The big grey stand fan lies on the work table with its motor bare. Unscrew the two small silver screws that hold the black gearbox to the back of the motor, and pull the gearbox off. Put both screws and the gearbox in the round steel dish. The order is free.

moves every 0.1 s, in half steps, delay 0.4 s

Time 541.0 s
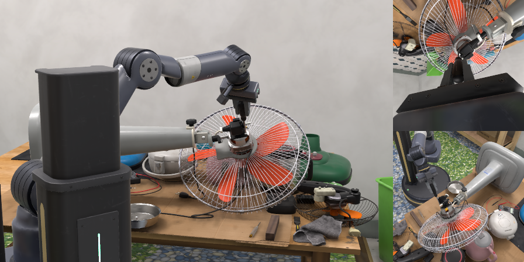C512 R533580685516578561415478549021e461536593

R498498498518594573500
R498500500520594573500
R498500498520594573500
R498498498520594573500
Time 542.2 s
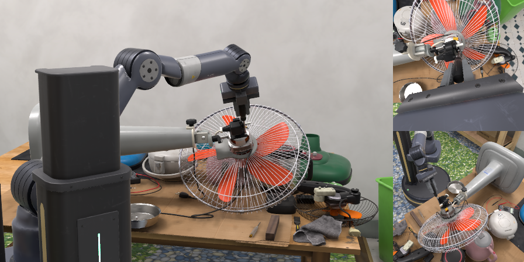C512 R533580684515578560598495482021e461536593

hold
hold
R498502502
R498506506500492494500
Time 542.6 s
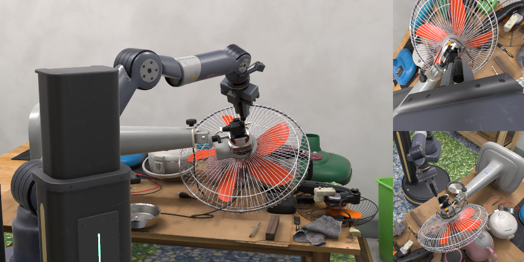C512 R533580684515578560579527446021e461536593

R498506506493460470500
R500506504486426441500
R500506504482410429500
R500506504482406427500
R500506504482404427500
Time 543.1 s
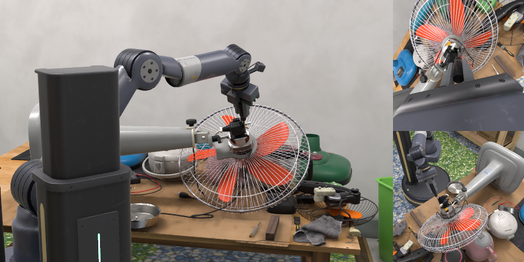C512 R533580685515578560583523450021e461537594

R498506506482406427500
R498506506480406427500
R498506506480404427500
R498506504480404429500
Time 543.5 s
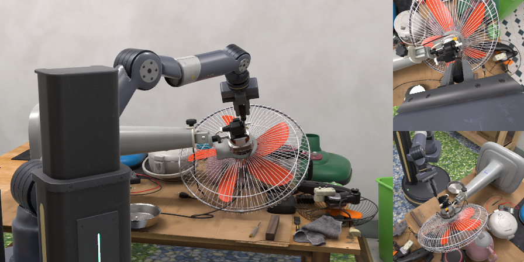C512 R533580684516578560595471512021e461536594

R498508504480402427500
R498508504480406429500
R498508504480404427500
R498508504480404427500
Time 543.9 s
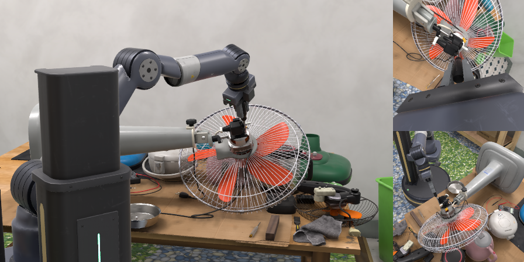C512 R533580685517578560538438569021e460536593

R498508504478404427500
R496508504478406427500
R496508504478404425500
R498508504480404425500
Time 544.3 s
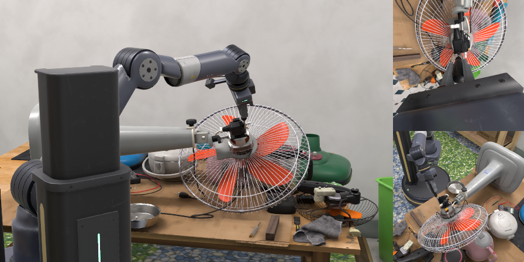C512 R533580685517577562453451574021e460536593

R498508504478404427500
R498508504480406427500
R498508504480406425500
R498508504480408427500
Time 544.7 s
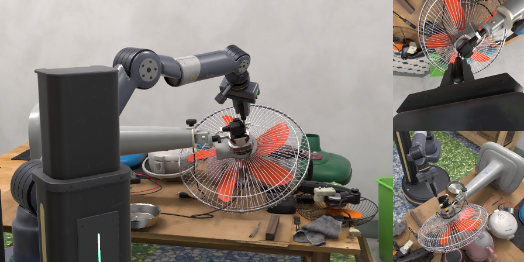C512 R533580685516577562403501523021e461536593

R498508504480408427500
R498508502482408427500
R498508502482406425500
R500508504480406425500
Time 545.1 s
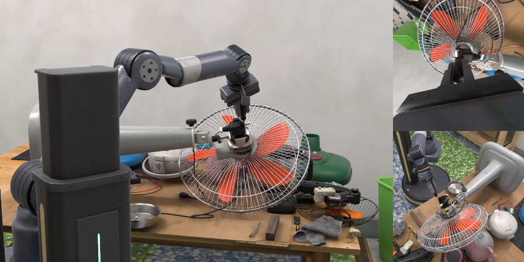C512 R533580685515577562426550455021e461536594

R500506504482412431500
R500508504489444458500
R500506504497480484500
R498506506500496496500
